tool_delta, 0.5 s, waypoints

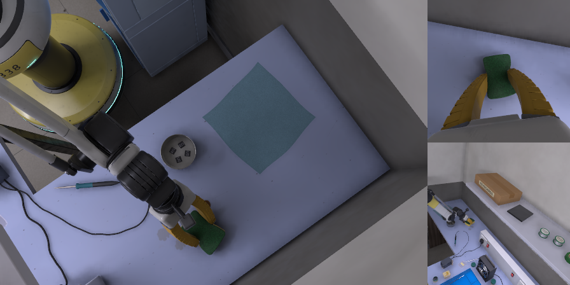R -38 929 -112, 39 78 -48, -59 -18 -79, 42. Camera 946, -1 99 10, 100 1 0

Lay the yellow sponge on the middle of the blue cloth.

R486449480500500500497
